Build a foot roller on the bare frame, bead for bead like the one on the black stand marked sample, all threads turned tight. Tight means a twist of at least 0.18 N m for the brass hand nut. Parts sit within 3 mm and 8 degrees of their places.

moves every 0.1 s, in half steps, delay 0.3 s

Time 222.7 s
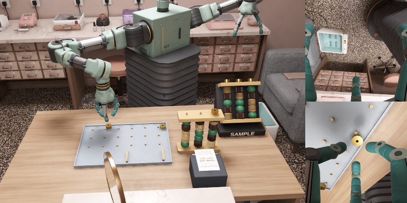C534 R445698519500600500498500600039t500472646i524514647m476514646e391636564 L622634614500600500421500439142t500582647i571459647m429459647e648604673

R499496504500478500500
R502498502500440500500
R502498502500410500500
R502496502498396500500e503488496
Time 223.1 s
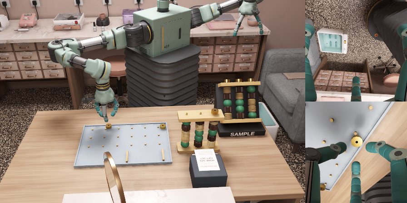C534 R445698519500600500497500600039t500472646i524514647m476514646e391636564 L622634614500600500421500439142t500582647i571459647m429459647e648604673

R499496504498394500500
R500496502498392500500
R500498502500392500500e503486494
R500496502500392500500
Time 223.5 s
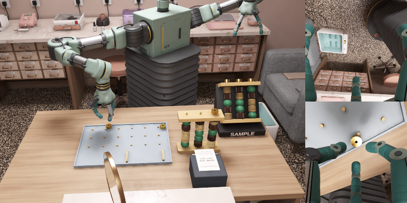C534 R445698519500600500443500582039t500472646i524514647m476514646e391633564 L622634614500600500421500439142t500582647i571459647m429459647e648603673

R500496502500392500500
R499496504500392500500e503486496
R502496502500392500500
R502496502500394500500
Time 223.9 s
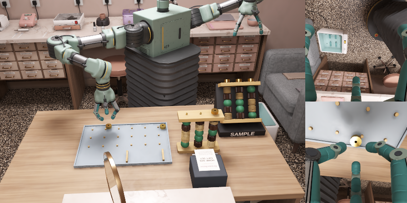C534 R445698519500600500403500525039t500472646i524514647m476514646e391630563 L622634614500600500421500439142t500582647i571459647m429459647e648604673

R502498502500414500500e501494496
R500498502500452500500
hold
hold
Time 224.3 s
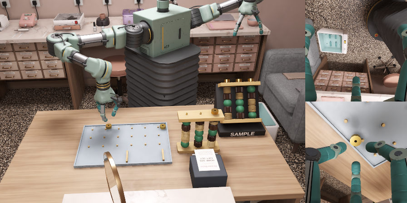C534 R445698519500600500410500457039t500472646i524514647m476514646e391627563 L622634614500600500421500439142t500582647i571459647m429459647e648604673

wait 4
R502496502
hold
hold
hold
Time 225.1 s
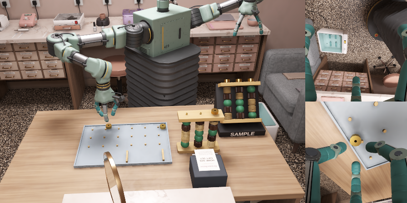C534 R445698519500600500416500445039t500472646i524514647m476514646e391627563 L622634614500600500421500439142t500582647i571459647m429459647e648603673

R500518502
R498538502t500504499i494496498m506497498
R498552502t500502500i499499500m502499500
R498552500498500500500t500506498i492495497m508496497
R500550502t500499501i501500501m499501501
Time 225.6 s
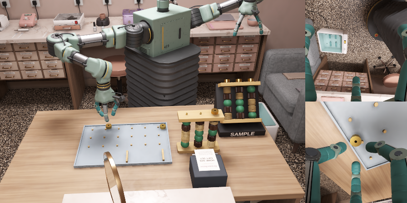C534 R445699519500600500416500445039t500472646i524514647m476514646e391627562 L622634614500600500421500439142t500582647i571459647m429459647e648603673

R500544502i502501501
R500526502
Rm498501501
hold
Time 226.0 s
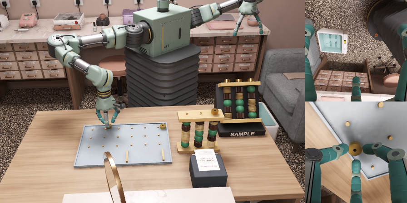C534 R445709519500600500416500446028t500477645i519511645m481511645e392628560 L622634614500600500421500439142t500582647i571459647m429459647e648603673

hold
R500498502t500509500i493496500m507496500
R500500502t500504499i496498499m504497499
Rt500513494i484491492m517490492
R500496502t500499500i496498500m501500500
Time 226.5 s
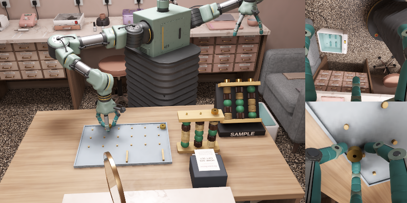C534 R445713519500600500416500446035t500474647i522512646m478513647e393629559 L622634614500600500421500439142t500582647i571459647m429459647e648603673

R502496502t500503499i497499499m504497498
R502498502t500514494i484491491m518489490
R500498502t500522489i476486484m526484483
R500496502
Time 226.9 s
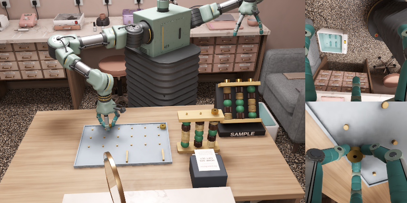C534 R445713519500600500416500446024t500479646i516509646m482511646e393629559 L622634614500600500421500439142t500582647i571459647m429459647e648603673

Rm523485484
R500498502i479487486
R500498502
R500494502
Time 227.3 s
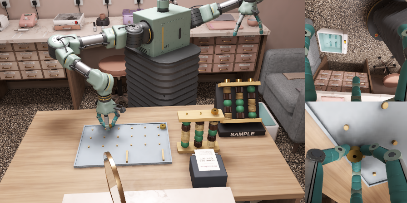C534 R445713519500600500416500446021t500480646i515508645m485510645e393629559 L622634614500600500421500439142t500582647i571459647m429459647e648603673

R500488502
R500478502500498500500
R504454501500496500500m522484485e495502509
R512428498500492500500
R536410487500486500500t500522488i477487484m523483483
